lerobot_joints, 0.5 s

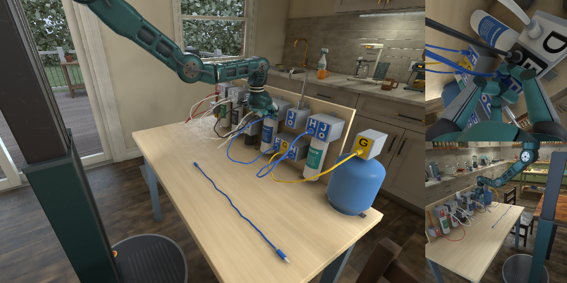R joints 14 43 53 0 -95 -13, 682 -125 245, 66 -1 -75, 75 -1 66, 22, tips 0 29 107, 13 7 152, -11 7 151. Torso joints 839. Base. Camera 7 -735 579, 47 75 -46, 85 -53 0
{"j1.pos": 13.7, "j2.pos": 43.5, "j3.pos": 52.6, "j4.pos": 0.2, "j5.pos": -95.3, "j6.pos": -13.0, "grip.pos": 15, "thumb_x.pos": 0.0, "thumb_y.pos": 29.3, "thumb_z.pos": 106.9, "index_x.pos": 12.9, "index_y.pos": 7.5, "index_z.pos": 152.4, "middle_x.pos": -11.5, "middle_y.pos": 6.6, "middle_z.pos": 151.4, "t1.pos": 838.5, "forward.pos": 0.0, "left.pos": 0.0, "turn_left.pos": 0.0}

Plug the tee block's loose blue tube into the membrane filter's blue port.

{"j1.pos": 13.7, "j2.pos": 43.1, "j3.pos": 53.8, "j4.pos": 0.2, "j5.pos": -95.2, "j6.pos": -12.9, "grip.pos": 13, "thumb_x.pos": 0.0, "thumb_y.pos": 29.2, "thumb_z.pos": 106.9, "index_x.pos": -10.3, "index_y.pos": -6.1, "index_z.pos": 137.5, "middle_x.pos": 11.5, "middle_y.pos": -6.8, "middle_z.pos": 135.6, "t1.pos": 838.4, "forward.pos": -0.2, "left.pos": 0.0, "turn_left.pos": 0.0}
